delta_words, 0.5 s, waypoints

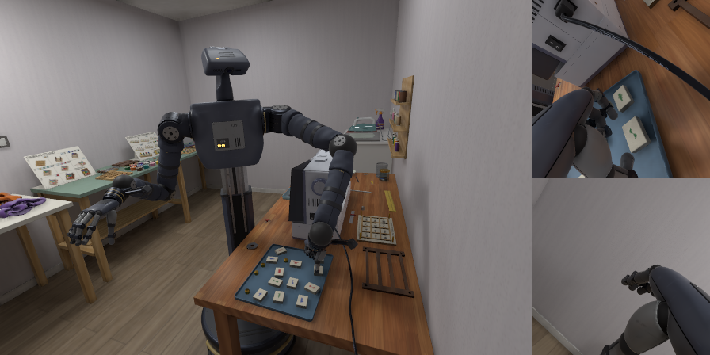R -529 376 674, -5 85 -53, -7 -53 -85, 96, tips 15 -12 123, 21 106 124, 4 106 125, -13 107 122, -28 104 102. L 144 609 805, -16 99 3, -20 0 -98, 32, tips 16 -14 108, 16 -79 109, 6 -44 74, -10 -40 66, -21 -39 60. Base. Camera 644, -2 30 95, 100 7 0

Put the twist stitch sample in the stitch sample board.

R right 1 near 1t500500500i500500500m500500500r500500500l500500500 L right 4 down 13 away 1 tipaway 0 close 1t500500500i500500500m500500499r500500501l501499499 B500500499
